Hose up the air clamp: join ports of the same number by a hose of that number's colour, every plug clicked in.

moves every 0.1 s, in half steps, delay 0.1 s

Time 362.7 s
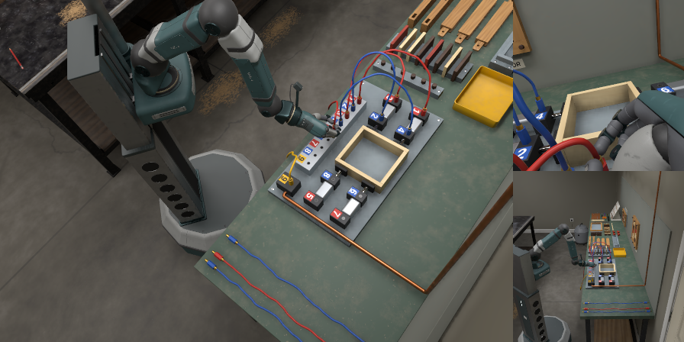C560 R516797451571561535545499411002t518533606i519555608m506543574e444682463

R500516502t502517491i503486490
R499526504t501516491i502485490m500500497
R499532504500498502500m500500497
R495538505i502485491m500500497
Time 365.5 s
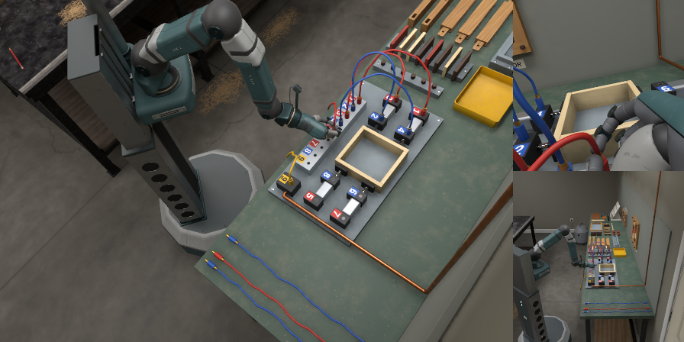C560 R514798450572560533544497410001t518535608i522557609m506544566e444683462

R443434478495502515500t497482503i496522503m500500506
R443420480492500521500t497490500i497510500
R443414478492498525500t498497500i498502500
R440416471491498527500i499500500
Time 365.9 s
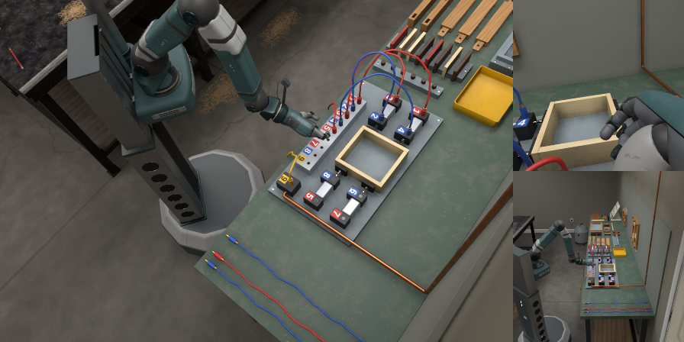C560 R501784445565570529543498410036t515513612i516582613m506544574e425663464

R436424462491498529500
R432442447489500530500
R431458433489500530500
R432476423490502531500
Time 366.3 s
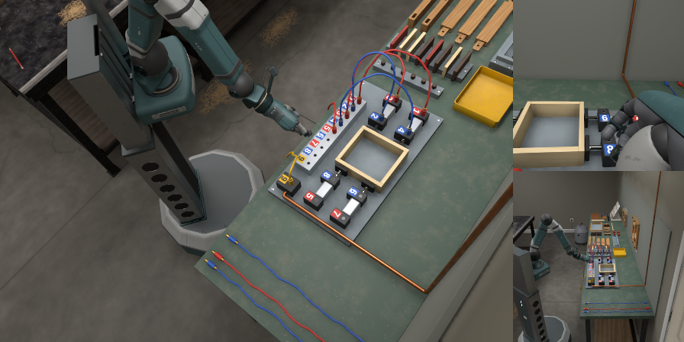C560 R486769435549584524544500410037t515512612i515582613m506543574e404651469

R433488417493502529500
R434498411493502529500
R433502407493502527500
R433504407495502526500
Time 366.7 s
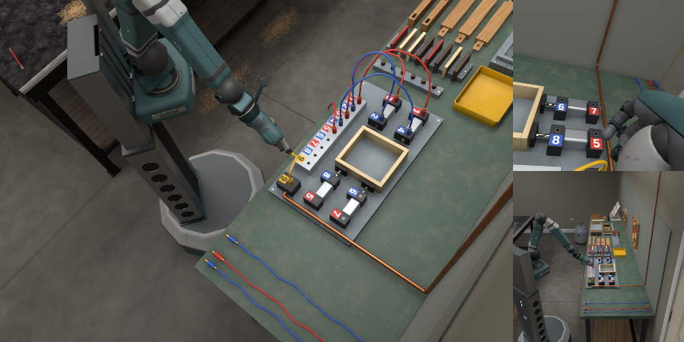C560 R473767420532593519542504409037t515512612i515582613m506543574e398649468

R433504409497500526500
R433510409499500526500
R431520409500500524500
R430532414500498520500
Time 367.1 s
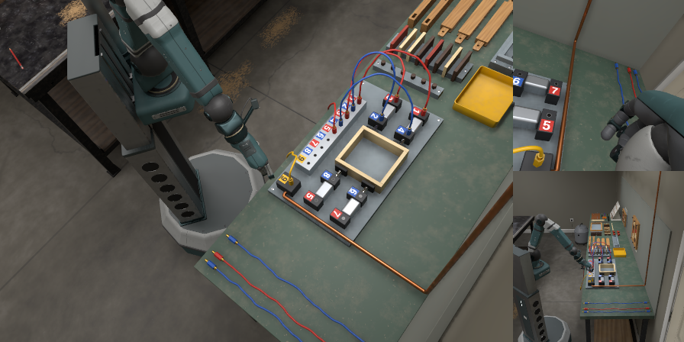C560 R457769399512598518540512409037t515512612i515582613m506543574e397651459

R431546421501498518500
R435560430503500517500
R438570436502500513500
R441578445500500510500
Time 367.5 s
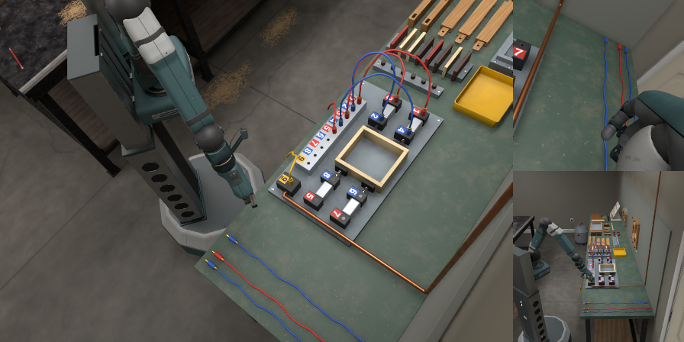C560 R443780383499598520539519410037t515512612i515582613m506543574e400658445

R445582454501500508500
R450582459501500508500
R456574462501500506500
R464558471499502504500
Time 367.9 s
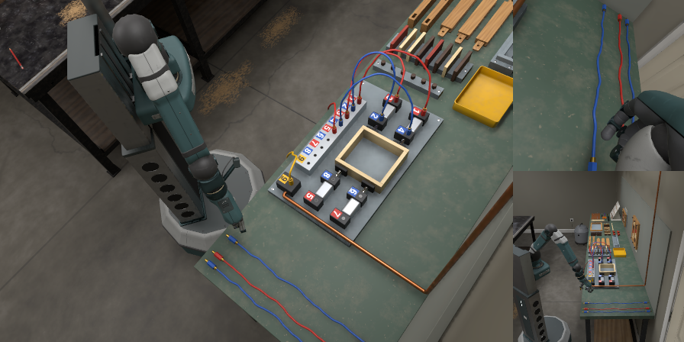C560 R433796374493598521538522410037t515512612i515582613m506543574e401666433

R473538481500500502500
R486518489500500502500
hold
R498502500
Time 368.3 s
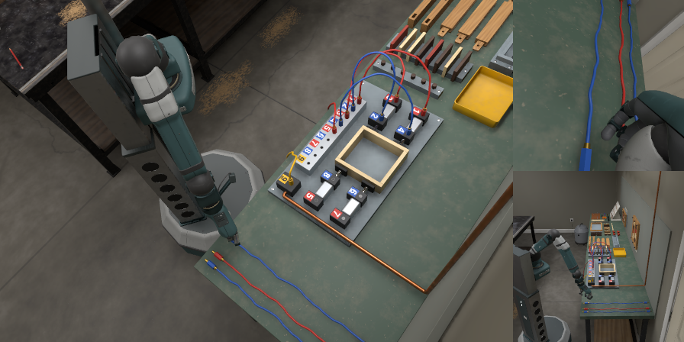C560 R428805370491597521537523410037t515512612i515582613m506543574e401672426

hold
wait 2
R500498502
hold
hold
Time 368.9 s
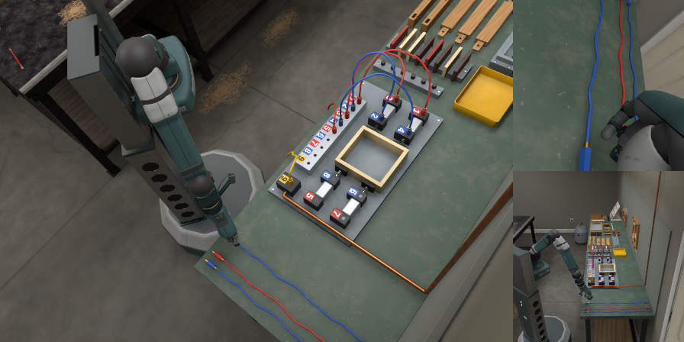C560 R428805370491597521537523410037t515512612i515582613m506543574e401672426

hold
R514508488500498500500
R531518475500496500500
R543526463500494500500
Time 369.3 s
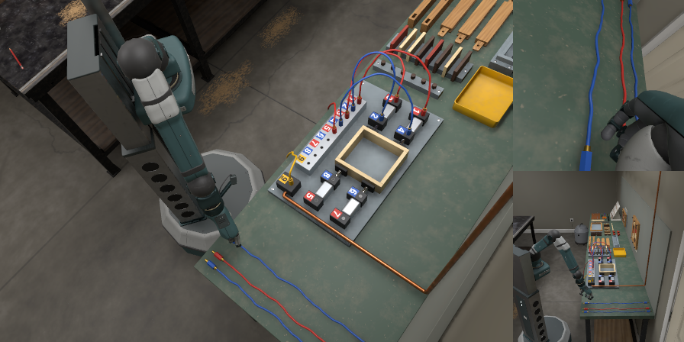C560 R431807367491597521538523411037t515512612i515582613m506543574e402675424

R550530460498494500500
R545528465498496500500
R533526473498496500500
R519524485
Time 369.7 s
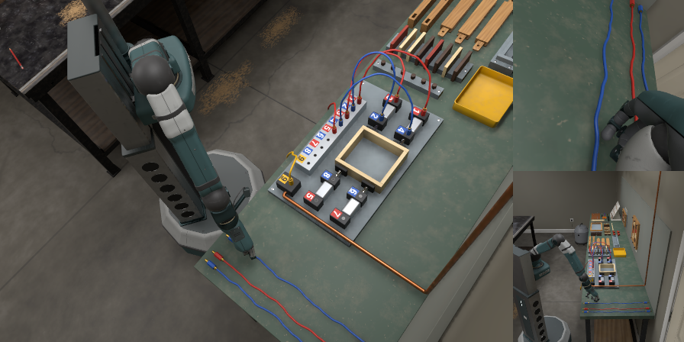C560 R439812360490597521541523412037t515512612i515582613m506543574e407682420

R505522497
R485512516500502500500
R468504529500504500500
R454502541500506500500
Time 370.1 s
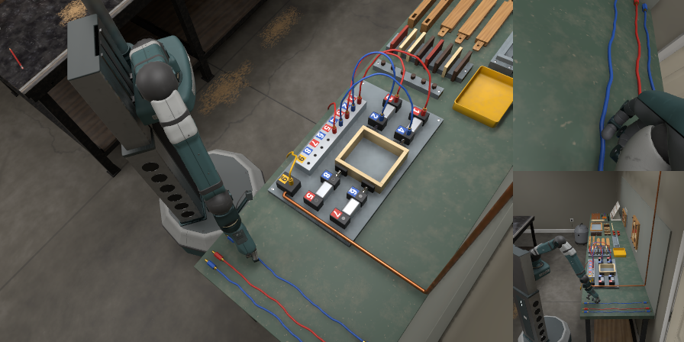C560 R439816361490597520541522412037t515512612i515583613m506543574e408685418

R445502547502508500500
R442502551502508500500
R442502551502508500500i500498500
R443504549502508500500
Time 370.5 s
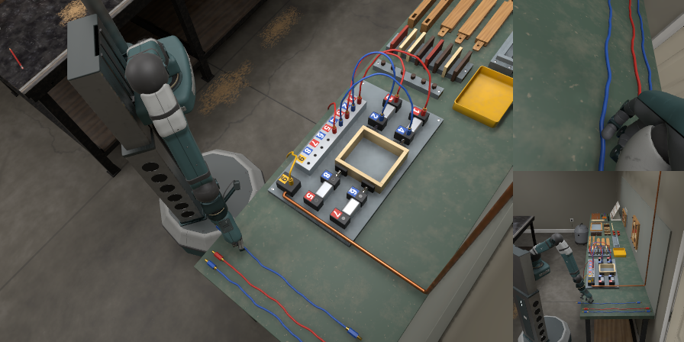C560 R426816372492598520536522409037t515512613i515583613m506543574e402679421

R443502547502508500500
R452502540502506500500
R464502530502504500500
R479502517
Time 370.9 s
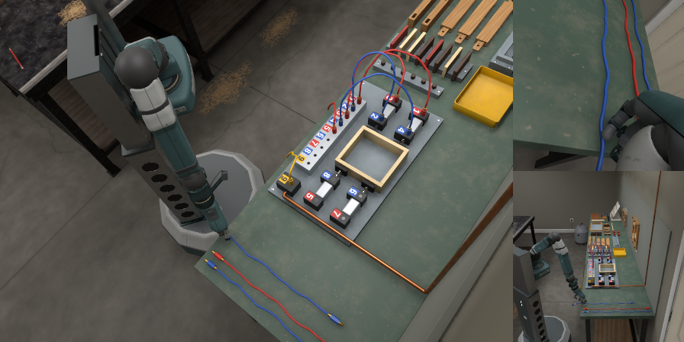C560 R417816380493598521532522408037t515512613i515583613m506543574e398675422

R491502506502502500500i499498501
R496502501
hold
Ri500499501
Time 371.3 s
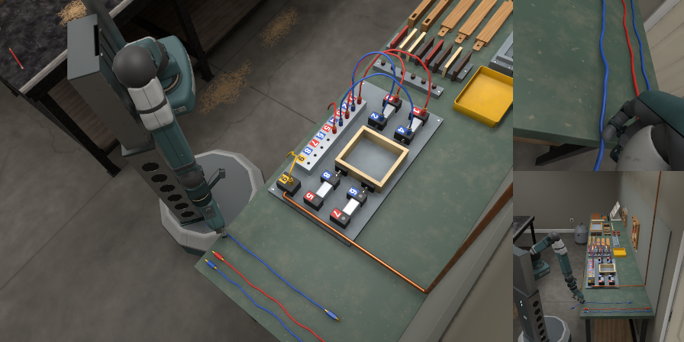C560 R416816380493598521531522407036t515512613i515581613m506543574e398675422

hold
hold
hold
hold
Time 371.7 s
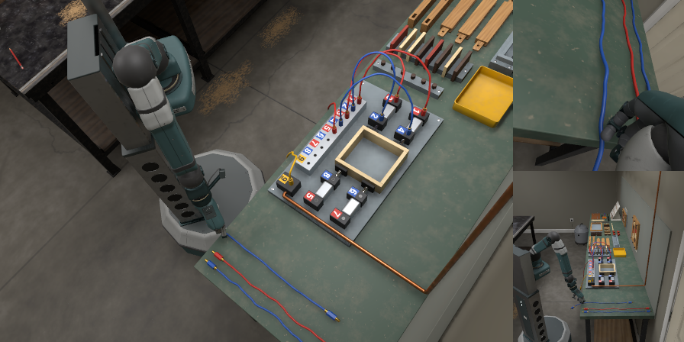C560 R416816380493598521531522407036t515512613i515581614m506543574e398675422

Ri500501500
hold
hold
hold
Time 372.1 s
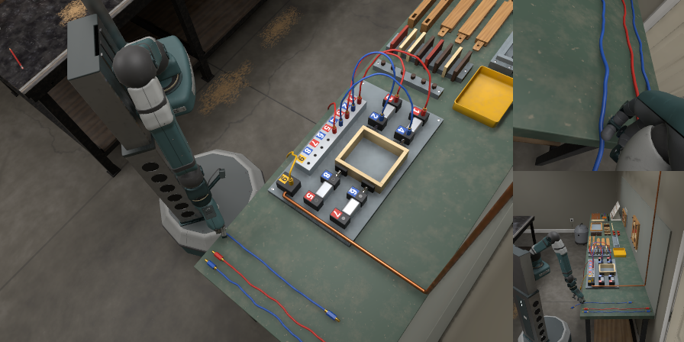C560 R416816380493598521531522407036t515512612i515582613m506543574e398675422

hold
hold
hold
hold
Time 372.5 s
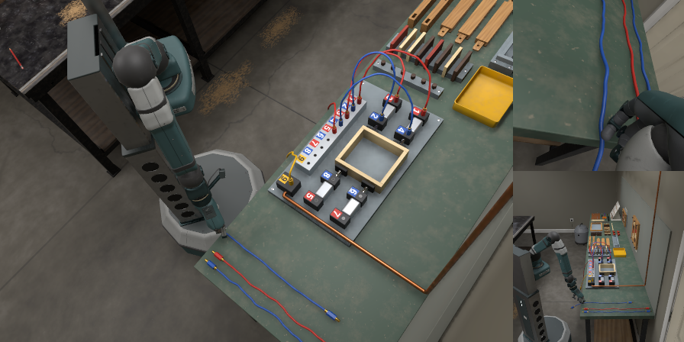C560 R416816380493598521531522407036t515512612i515582613m506543574e398675422

Ri499501500
hold
R498498502t502506494i501493494
R493482503502502500500t502512494i501488495
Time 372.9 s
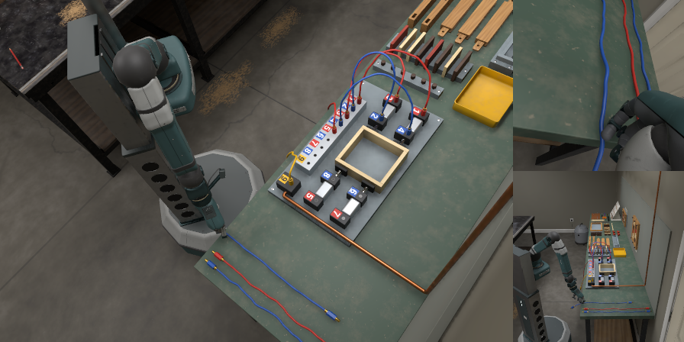C560 R416816381493598521531522408036t515512612i515582613m506543574e398675422

R489472504502508498500i502489496
R481486505507518497500t501509498i501492499
R473506503511526496500t500501499i501495498
R469520501513530494500t501510496i503486494m500500498
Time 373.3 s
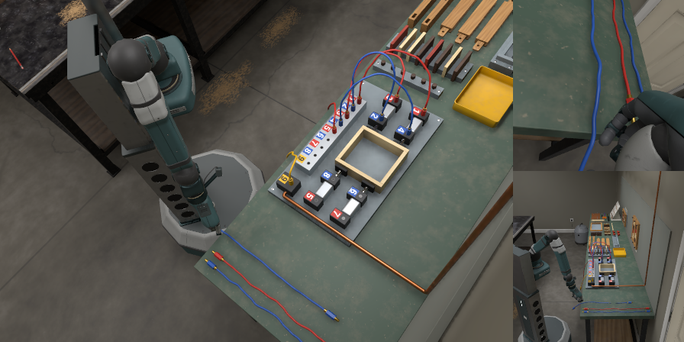C560 R412813382498596526520526406017t517524607i517569608m506543574e395672424

R469522501515532495500t500499500i500499500m500500501
R467522502513532496500t500501501m500500501
R467524502513532496500t500498502
R467524502513532496500
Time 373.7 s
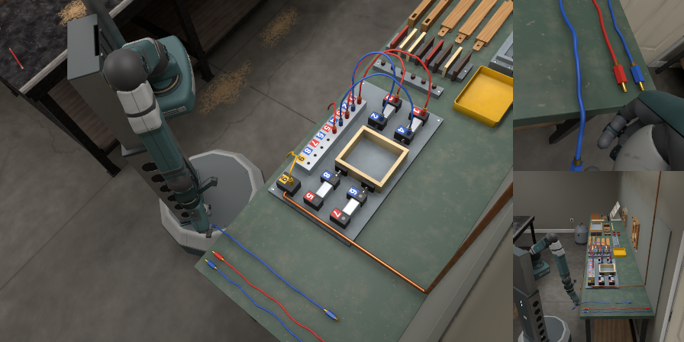C560 R407817383508594534501534406014t517526606i517566607m506543574e392675421

R467522502513532496500
R469520503511528498500
R473518503509524497500
R479514502506520499500
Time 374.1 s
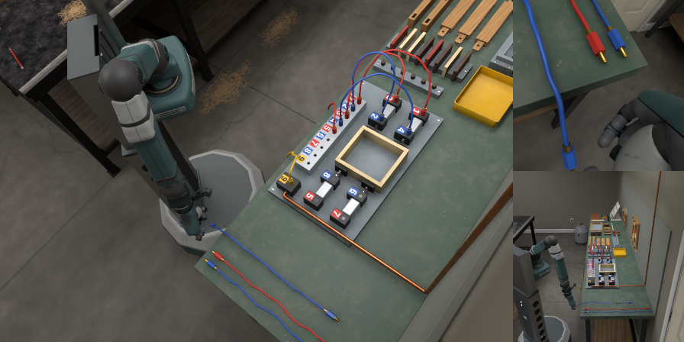C560 R401822383519590540481543412014t517526607i517567608m506543575e389679417

R486510502504514499500
hold
hold
R500502500
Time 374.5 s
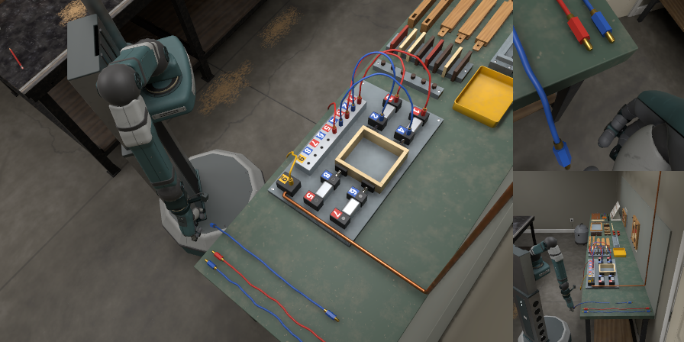C560 R399824384523589540474546415014t517526607i517567608m506543575e387681415

R506518501496502499500
R513534504492502499500
R521538506492498499500
R528534505492496499500
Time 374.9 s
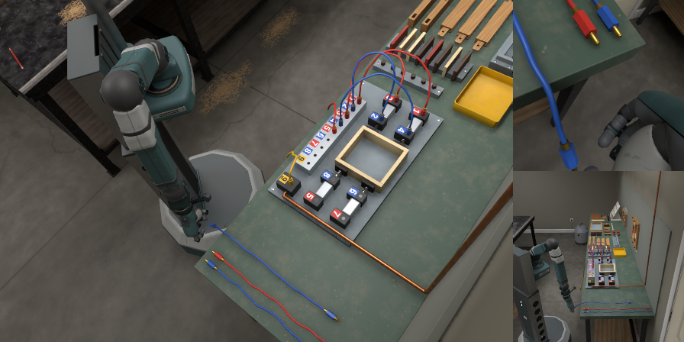C560 R401830384524590537474542413014t517526607i517568608m506543575e389685412

R528526505496494499500
R524518502498494500500
R514510500
hold
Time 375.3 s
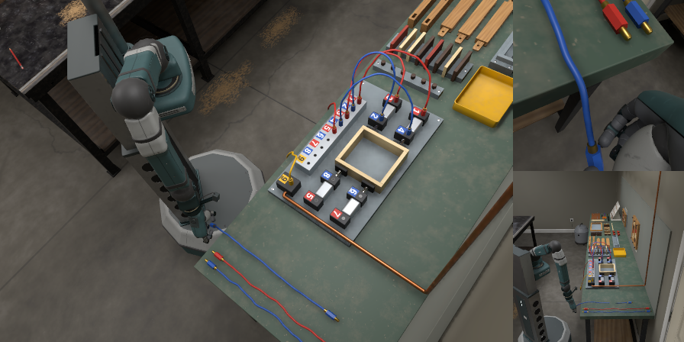C560 R406834385523590536478541411014t517526607i517568608m506543575e392689411

hold
hold
R502500502t501505500i501495500
R504502503
Ri501495500
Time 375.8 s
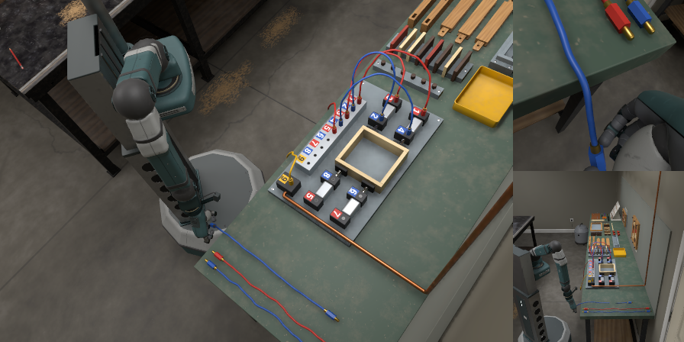C560 R406834385524590535478541411012t517528607i518566608m506543575e393689411

Ri500495500
Rt500501500i500495500
Rt499497500i500495500
Ri501495500
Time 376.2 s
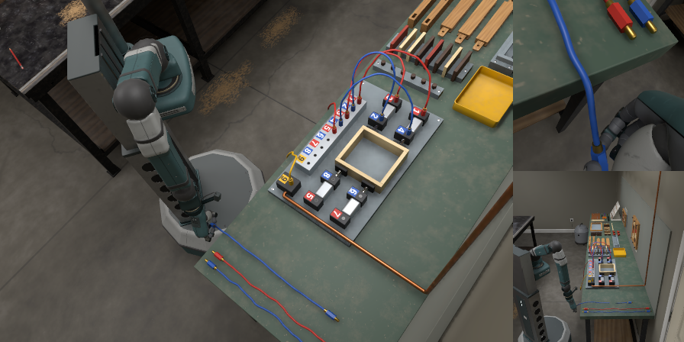C560 R407835385524590535478541411005t518531607i518560608m506543575e393689411

Rt500500499i500499499
Rt500505498i500498498m500500498
Rt501507497i501496497m500500497
Rt501506498
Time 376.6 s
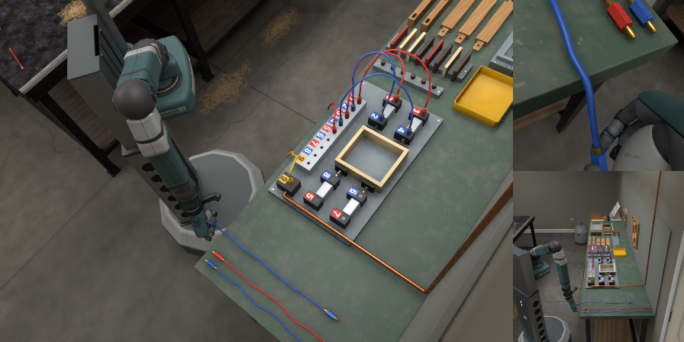C560 R407835385524590536478541411005t517530606i518558607m506543574e393689411

Ri501494498m500500497
Rt500507497i501492496m500500497
Rt501513494i503486492m500500497
Rt502520488i505480486m500500497
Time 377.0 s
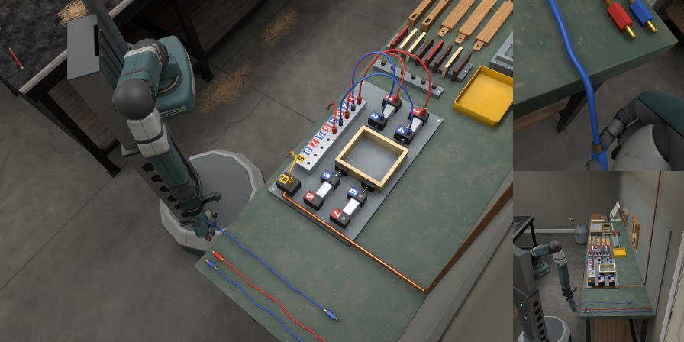C560 R407835385524590535478541411003t518533606i518558608m506544570e393689411

Ri505480485m500500497
Rt502522487i505478485m500500497
Rm500500497
Ri505478484m500500497
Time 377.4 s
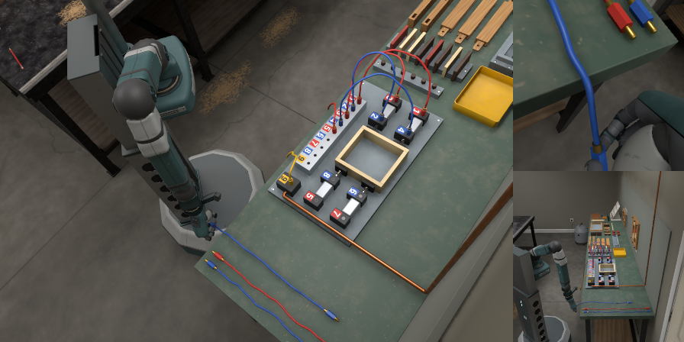C560 R407834385524590535478541411003t518533607i518557609m507544566e393689411

hold
hold
R507476497500498500500t503522486m500501499
R512450492498496500500
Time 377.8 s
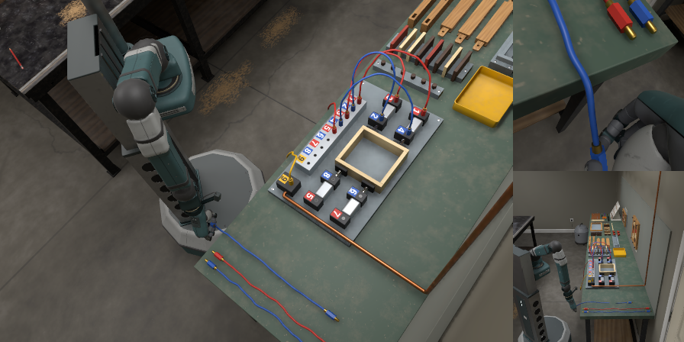C560 R407834385524590536478541411003t518533607i519557609m507544564e393688412

R517424485496494499500
R522406481496492499500
R524398482498490502500
R524398480498488502500
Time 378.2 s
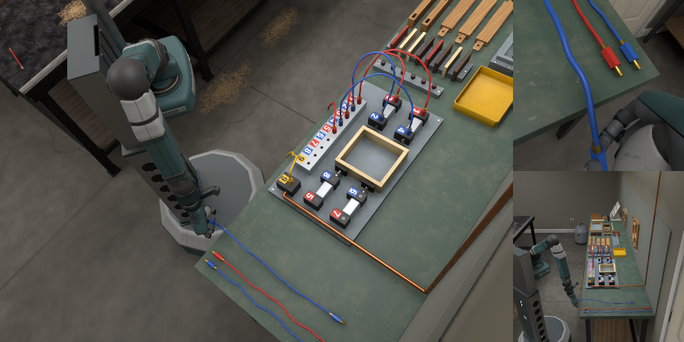C560 R410816382522591534483538409003t518533607i519557609m507545563e393673422

R524398480496488501500
R524396480496488501500
R524396478498488502500
R523396476498488502500
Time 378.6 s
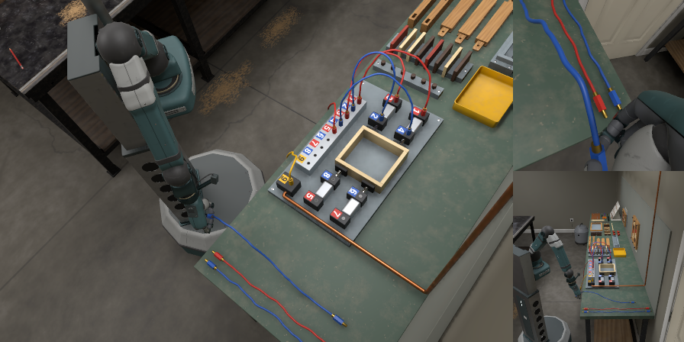C560 R414796378518593533490536407003t518533607i519557609m507545563e391663433

R522398478497486504500
R522396478497486504500
R520396477497486504500
R521398475497484504500
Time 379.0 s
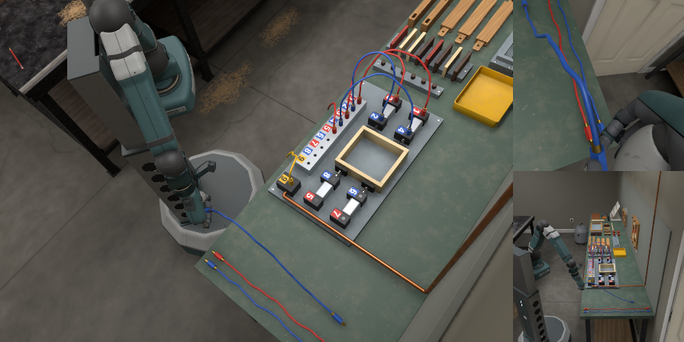C560 R419773372513594533499533406003t518533607i519557609m507545563e389655445

R523398476497484504500
R522396478497486504500
R520396477497486504500
R520398477497486504500
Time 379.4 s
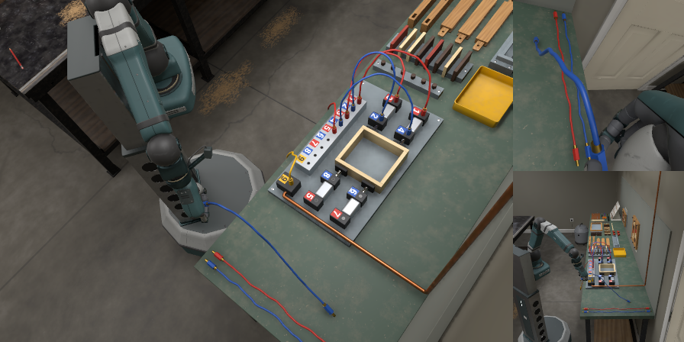C560 R423748366506595532510531405003t518533607i519557609m507545563e388651453

R518400481497488504500
R515406486498488502500
R511412496500490502500
R507418505502492502500
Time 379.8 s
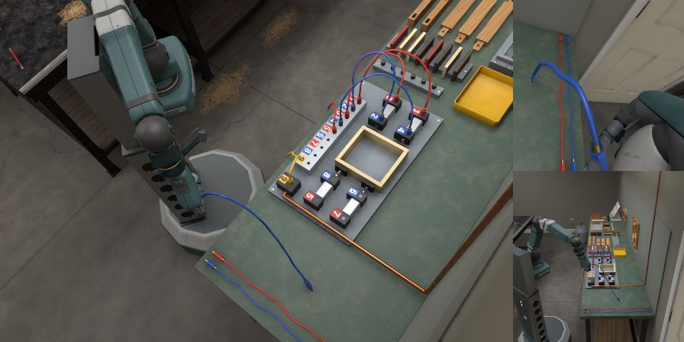C560 R426726363501595530518530406003t518533607i519557609m507545563e387651455

R505422509502492502500
R502424513502494502500
R502426514504494503500
R503426519504492503500
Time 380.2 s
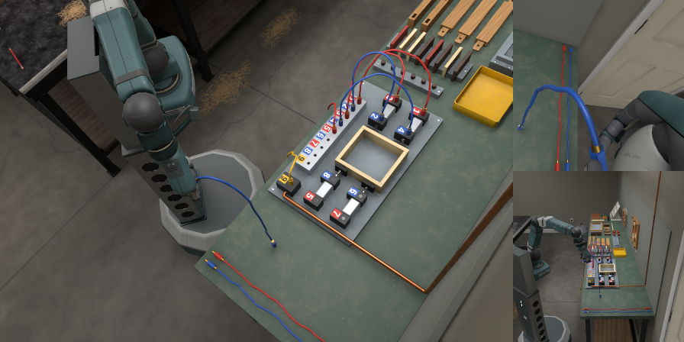C560 R426709365497595531522531408003t518533607i519557609m507545563e387650458

R503426527504490503500
R505428540505490505500
R508436556505486505500
R512448571505484505500
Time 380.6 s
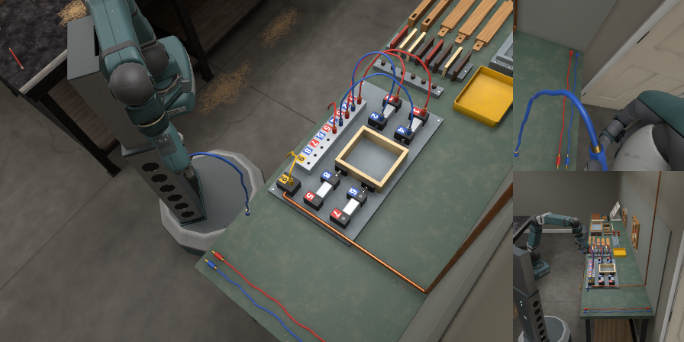C560 R427695371493594533527534410003t518533607i519557609m507545563e387649460

R515464588507482505500
R519478599507478505500
R520490603507476505500
R522496607507474505500
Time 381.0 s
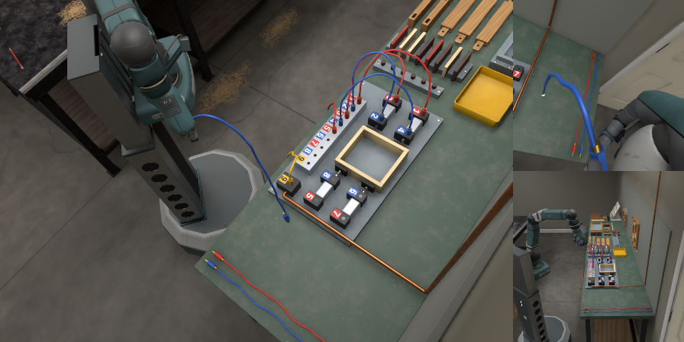C560 R429686389484592536539539416003t518533607i519557609m507545563e384646471

R521498609507472505500
R521500609507472505500
R523502610507470505500t501522487i505478482
R525504610507466507500
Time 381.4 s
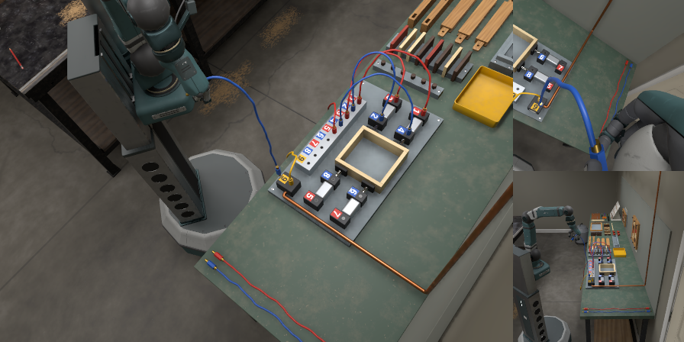C560 R433685415472589535555545430003t518533607i519557609m507545563e376645486

R526514608507464507500
R527530602505466507500
R527554590505470507500
R527574576505476507500
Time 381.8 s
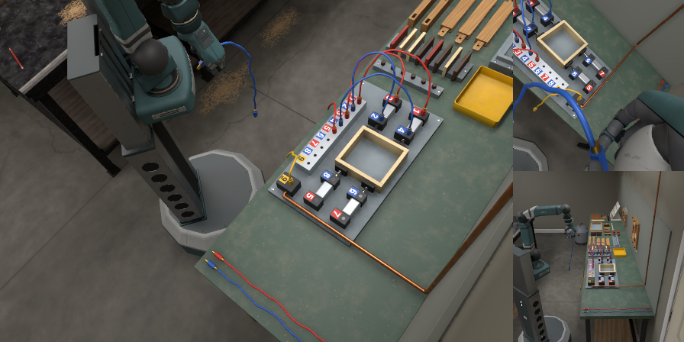C560 R436688434460587530568550446003t517533607i519557609m507545563e370646490

R525592553504484503500
R522602534500492498500
R519606520497498493500
R516606511495502491500
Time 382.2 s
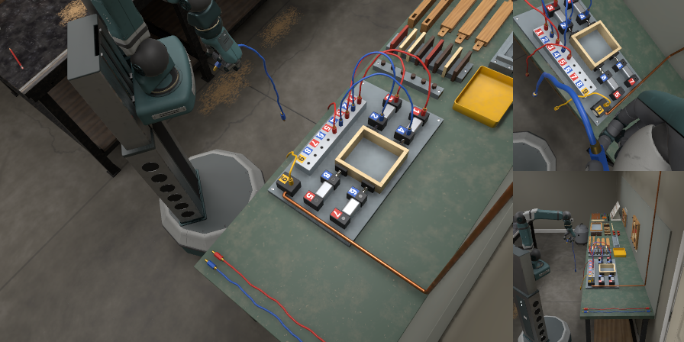C560 R441710447455585526574552457003t517533607i519557609m507545563e367646490

R519606507494506487500
R522604502491506482500
R530594493488510476500
R540580483487516471500
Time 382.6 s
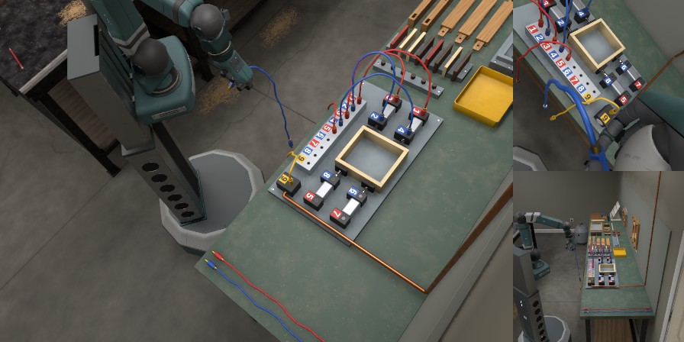C560 R446733447464591523577542452003t517533607i519557609m507545563e368646489

R550562470489520470500
R558546461491522470500
R565532453491524470500
R566524449493526468500
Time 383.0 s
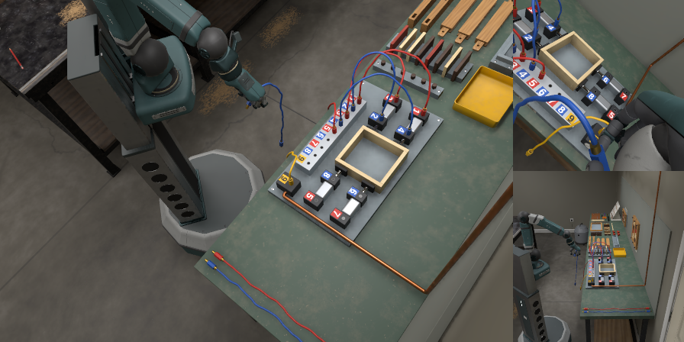C560 R458746440488597520575522438003t516534607i519557609m507545563e376645484

R569522445495526469500
R571522445495524469500
R571522445495522469500
R569522443496522467500
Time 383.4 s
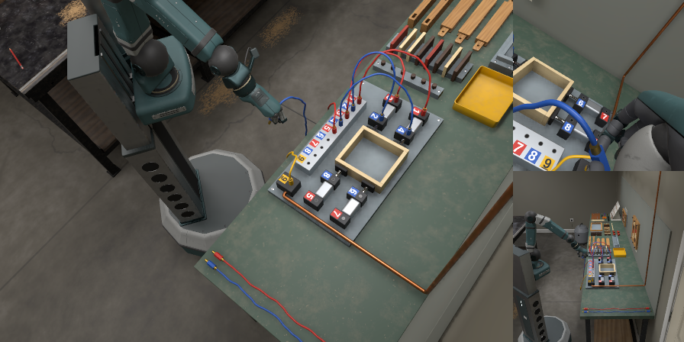C560 R472750430510598517567506426003t515534607i519557609m507545563e385646479

R571524443498522467500
R573526442500520467500
R573532442500520467500t505521487i505478481
R575536442502518468500
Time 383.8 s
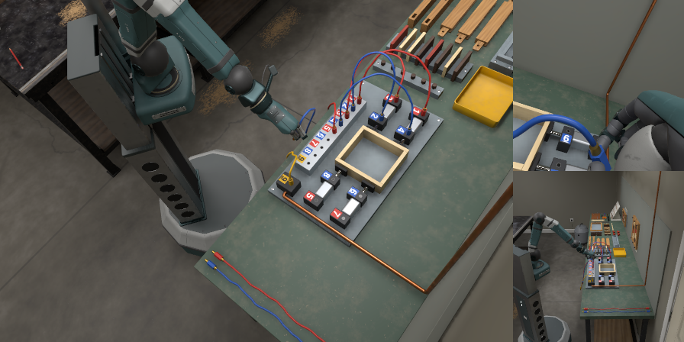C560 R491756417537592512553490416002t514534606i519557609m507545563e403651466

R575542444503516472500
R573548446505514474500
R570554447506512479500t507521488
R568556451507512481500
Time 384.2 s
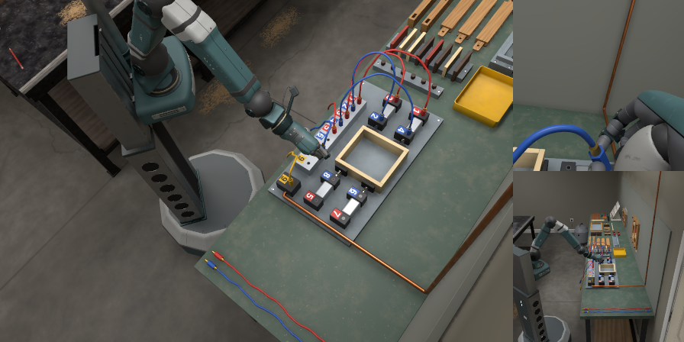C560 R505764407553584510542484411002t514534606i519557609m507545563e416659458

R567558453507510483500
R565562455507508485500
R561562456508508487500
R554558461508508487500
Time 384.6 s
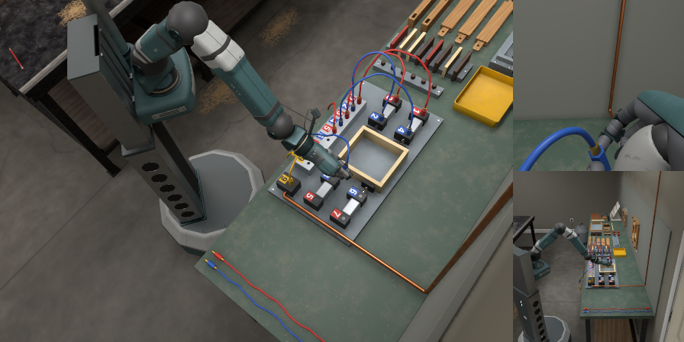C560 R522779396564576510533485407003t515534607i519557609m507545563e433678446

R540554470510508490500
R524552480510508490500
R510544488510508490500
R501538494510508492500
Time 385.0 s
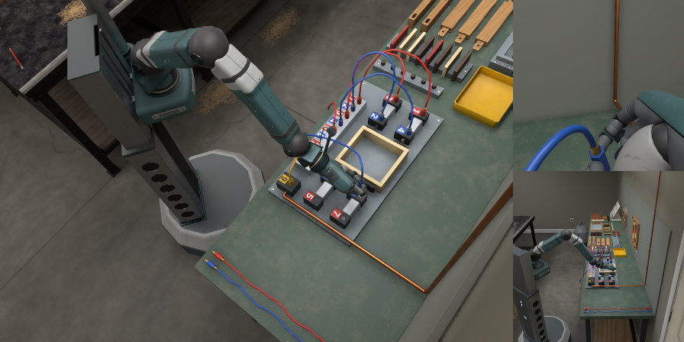C560 R530789391570571511527489404003t515533607i519557609m507545563e438688442

R498534498509506494500
R498530498507506495500
R498518498505504497500
hold
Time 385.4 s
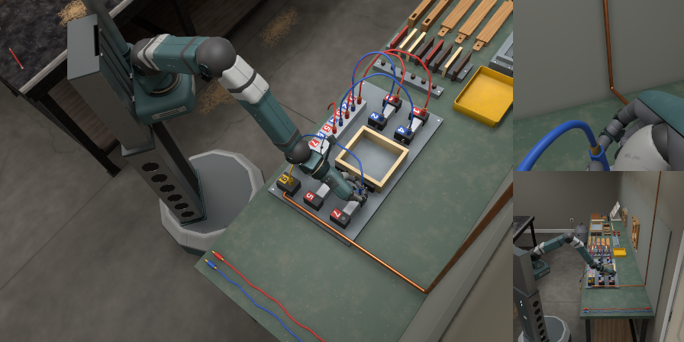C560 R530797390574566512521494402003t516533607i519557609m507545563e441695440

hold
hold
R500500500
hold
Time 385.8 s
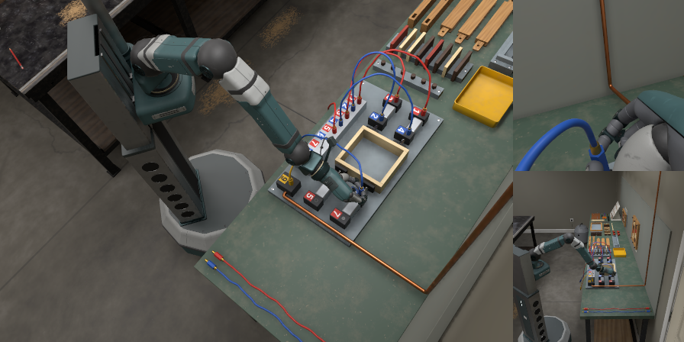C560 R530797390574566512521495402003t516533607i519557609m507545563e441695440

R500500500502502498500
R500502500505504495500
R498504500508506491500
R498504502510506492500
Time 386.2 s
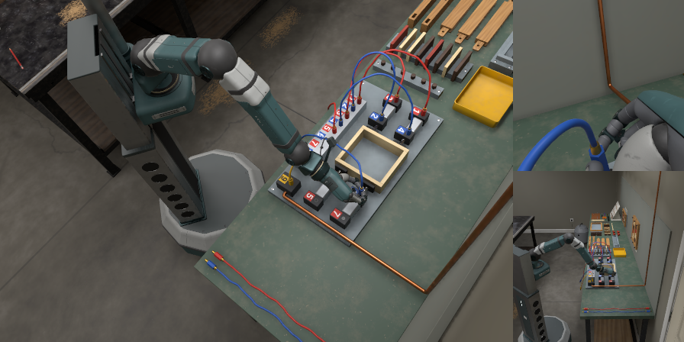C560 R530797390576564512519497402003t516533607i519557609m507545563e441695440

R498504502507506495500
R500504500
R500506500
R500510500500500500500
